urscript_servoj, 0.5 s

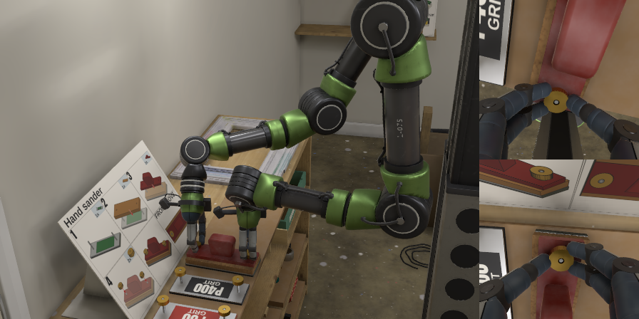R joints -32 25 60 38 -73 104, 520 128 922, -1 -1 -100, 18 -98 1, 16, tips 0 -17 144, 12 17 146, -12 16 146. L joints -6 -15 108 38 -82 104, 379 125 922, 0 1 -100, 18 -98 -1, 16, tips 0 16 144, 12 -17 146, -12 -17 146. Torso joints 794. Base. Camera 36 1272 1781, 27 -85 -45, -96 -29 -3
servoj([-0.5557, 0.4412, 1.0478, 0.6678, -1.2755, 1.8171]) # right
rq_move(223) # right
set_thumb([0.000, -0.017, 0.144]) # right
set_index([0.012, 0.017, 0.146]) # right
set_middle([-0.012, 0.016, 0.146]) # right
servoj([-0.0994, -0.2585, 1.8912, 0.6653, -1.4386, 1.8212]) # left
rq_move(224) # left
set_thumb([0.000, 0.016, 0.144]) # left
set_index([0.012, -0.017, 0.146]) # left
set_middle([-0.012, -0.017, 0.146]) # left
set_torso([0.794])
set_base([0.000, 0.000, 0.0000])

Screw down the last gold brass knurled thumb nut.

servoj([-0.6158, 0.3244, 1.2255, 0.3499, -0.9302, 2.5824]) # right
rq_move(219) # right
set_thumb([0.000, -0.018, 0.144]) # right
set_index([0.012, 0.018, 0.146]) # right
set_middle([-0.012, 0.018, 0.146]) # right
servoj([-0.1051, -0.1337, 1.7823, 0.6712, -1.8918, 1.2897]) # left
rq_move(220) # left
set_thumb([0.000, 0.018, 0.144]) # left
set_index([0.012, -0.018, 0.146]) # left
set_middle([-0.012, -0.019, 0.146]) # left
set_base([0.000, 0.000, -0.0001])
